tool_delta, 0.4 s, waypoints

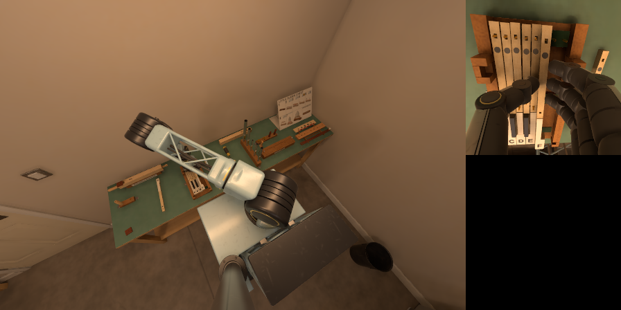R -324 1160 555, 7 100 4, 86 -8 50, 10, tips 0 -18 176, 30 15 178, 0 15 179, -30 14 179. Base. Camera 1227, 0 86 51, 100 0 0

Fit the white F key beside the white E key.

R500500500500500500508t500496500i500505500m500506499r500506499 B500500500
